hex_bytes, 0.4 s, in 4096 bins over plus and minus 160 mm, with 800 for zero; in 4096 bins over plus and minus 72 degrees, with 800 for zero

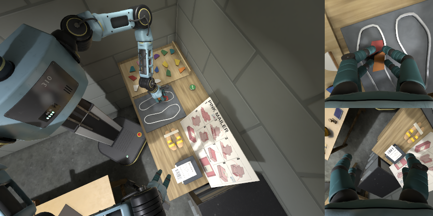R -53 618 -87, 0 100 0, 45 0 89, 112, tips 19 -66 131, 19 66 131, -19 66 131, -19 -66 131. L -47 918 436, 33 94 4, 11 0 -99, 12, tips 19 14 130, 19 -14 130, -19 -19 131, -19 21 131. Base. Camera 975, -5 93 36, 100 5 0

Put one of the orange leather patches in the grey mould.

8008008008008008000008008008008008008008008008008008008007FA80081180680380BE3E800800800800800800800800800800800800800800800
